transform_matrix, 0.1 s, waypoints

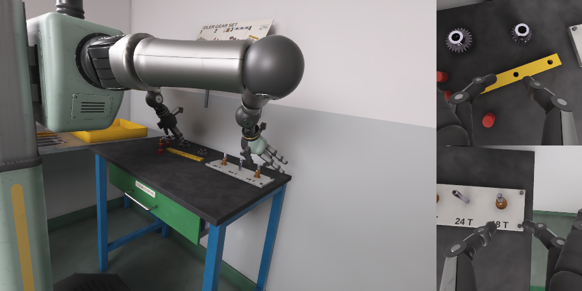R 546 -376 887, 61 5 -79, 14 -99 4, 38, tips 0 -29 145, 23 100 132, 0 27 146, -23 102 129. L 543 76 878, 58 -13 -80, -28 -96 -5, 37, tips 0 28 145, 23 -102 129, 0 -27 147, -23 -102 129. Base. Camera -204 -759 1153, 76 59 -25, 63 -77 11
right matrix: 0.783 0.136 0.606 0.546 0.134 -0.990 0.050 -0.376 0.607 0.042 -0.794 0.887; gripper: 0.038; thumb: 0.000 -0.029 0.145; index: 0.023 0.100 0.132; middle: 0.000 0.027 0.146; ring: -0.023 0.102 0.129
left matrix: 0.763 -0.275 0.584 0.543 -0.247 -0.960 -0.129 0.076 0.597 -0.046 -0.801 0.878; gripper: 0.037; thumb: 0.000 0.028 0.145; index: 0.023 -0.102 0.129; middle: 0.000 -0.027 0.147; ring: -0.023 -0.102 0.129
base: 0.000 0.000 0.000

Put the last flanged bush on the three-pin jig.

right matrix: 0.784 0.136 0.606 0.546 0.134 -0.990 0.049 -0.376 0.607 0.042 -0.794 0.887; gripper: 0.039; thumb: 0.000 -0.030 0.145; index: 0.023 0.103 0.128; ring: -0.023 0.102 0.130
left matrix: 0.767 -0.262 0.585 0.543 -0.238 -0.964 -0.120 0.109 0.595 -0.048 -0.802 0.879; thumb: 0.000 0.029 0.145; index: 0.023 -0.102 0.130
base: -0.001 0.000 0.000
